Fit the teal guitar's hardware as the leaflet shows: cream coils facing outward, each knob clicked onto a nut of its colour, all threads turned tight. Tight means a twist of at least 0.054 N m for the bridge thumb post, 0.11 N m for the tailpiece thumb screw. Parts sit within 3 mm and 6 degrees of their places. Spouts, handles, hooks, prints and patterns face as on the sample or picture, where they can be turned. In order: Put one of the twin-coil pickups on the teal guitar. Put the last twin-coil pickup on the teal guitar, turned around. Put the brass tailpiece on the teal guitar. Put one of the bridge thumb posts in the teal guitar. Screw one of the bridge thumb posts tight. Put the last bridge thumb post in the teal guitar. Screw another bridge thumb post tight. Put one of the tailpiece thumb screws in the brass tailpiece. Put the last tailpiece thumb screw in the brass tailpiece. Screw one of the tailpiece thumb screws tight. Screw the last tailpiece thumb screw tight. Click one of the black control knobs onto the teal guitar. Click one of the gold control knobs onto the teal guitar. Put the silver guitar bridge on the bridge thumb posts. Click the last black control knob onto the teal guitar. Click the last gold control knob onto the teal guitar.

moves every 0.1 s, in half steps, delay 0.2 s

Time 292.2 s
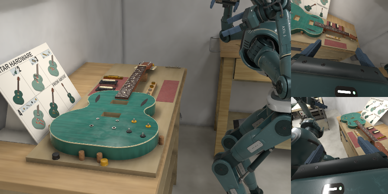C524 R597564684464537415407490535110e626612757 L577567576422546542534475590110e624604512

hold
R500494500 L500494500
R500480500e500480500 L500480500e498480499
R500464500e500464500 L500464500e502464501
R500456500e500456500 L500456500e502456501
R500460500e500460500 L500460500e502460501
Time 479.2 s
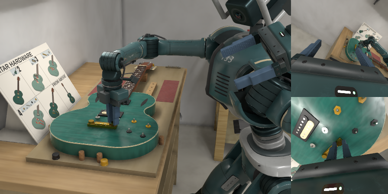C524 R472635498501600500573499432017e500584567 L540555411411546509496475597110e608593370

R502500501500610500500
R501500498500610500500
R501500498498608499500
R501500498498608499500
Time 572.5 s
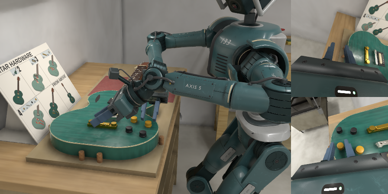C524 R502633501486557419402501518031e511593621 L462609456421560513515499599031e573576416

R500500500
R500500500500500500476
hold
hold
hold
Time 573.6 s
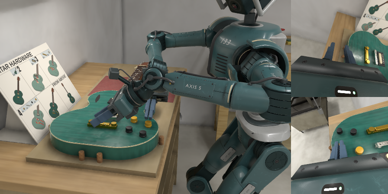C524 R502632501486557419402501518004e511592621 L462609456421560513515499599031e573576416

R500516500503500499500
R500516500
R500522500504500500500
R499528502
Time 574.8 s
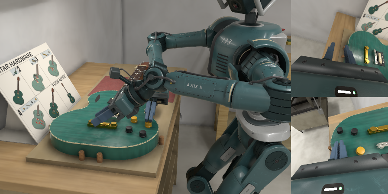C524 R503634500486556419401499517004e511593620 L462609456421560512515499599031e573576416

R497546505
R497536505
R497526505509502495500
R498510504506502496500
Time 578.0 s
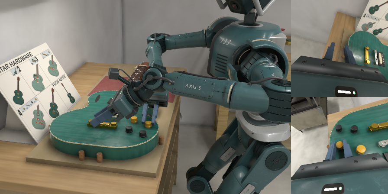C524 R502637500486557419402500517023e511594620 L462609456421560513515499599031e573576416

R500494500498500499510
R500494500498500499508
hold
hold
hold
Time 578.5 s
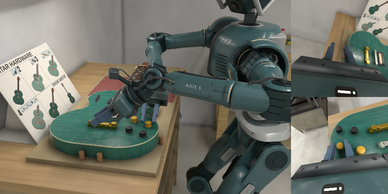C524 R502635500486557419402501517031e511594620 L462609456421560513515499599031e573576416

hold
hold
R500486500 L500500500500500500540
R501470503500500500540 L500500500500500500540
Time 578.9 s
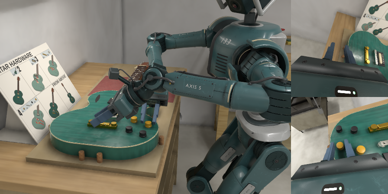C524 R502636500486557419402501518031e511594620 L462609456421560513515499599031e573576416

R503456512500500500540 L500500500500500500540
R504448524500500500540 L500500500500500500540
R507432541502500501540 L500500500500500500540
R510418553500500500540e512438554 L500500500500500500540e500502500
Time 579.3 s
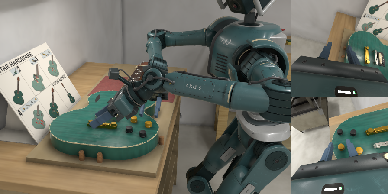C524 R503628502486557419402501518046e511590621 L462609456421560513515499599053e573576416

R511414561500500500540 L500500500500500500534e499496502
R512418559500500500532 L500500500e500498500
R511432552
R508448539501498498500
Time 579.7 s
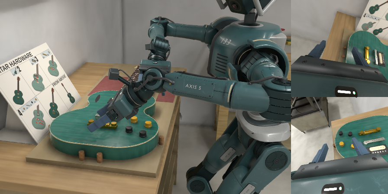C524 R504613513485557419402500518077e513578633 L462609456421560513515499599084e573576416

R506470525
R502486514
R499494506
hold
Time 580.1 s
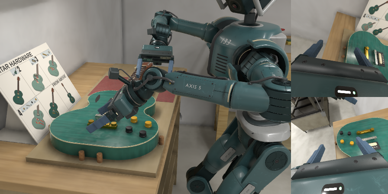C524 R506602522486558420402501517100e518572641 L462609456421560513515499599100e573576416

hold
hold
hold
hold
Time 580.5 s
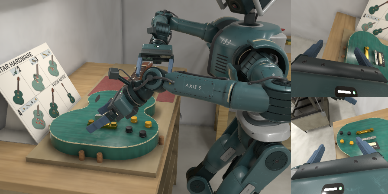C524 R506601523486558419402501517100e518572642 L462609456421560513515499599100e573576416

hold
hold
hold
hold
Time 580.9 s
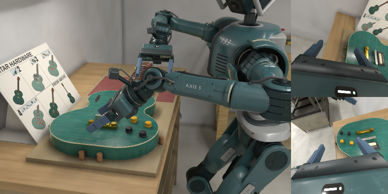C524 R506601522486558419402501517100e518572642 L462609456421560513515499599100e573576416

done
